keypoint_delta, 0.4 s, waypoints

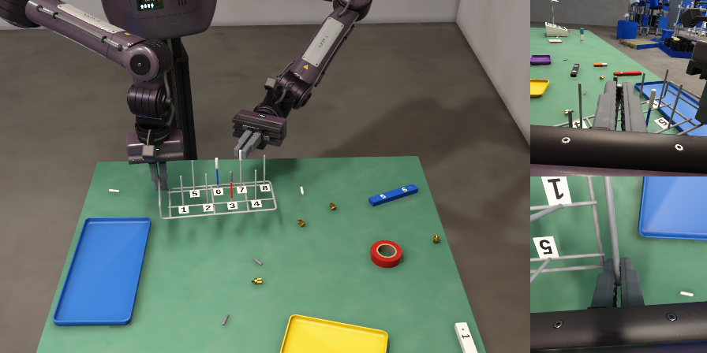R -232 843 1069, -1 100 0, -99 -1 -14, 4. L -57 773 1087, -37 -1 -93, -93 -1 37, 5. Base. Camera 944, -1 61 79, 100 1 0

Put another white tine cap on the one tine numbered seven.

R499499500499499499507500500 L500500500487500506514501495 B500500500
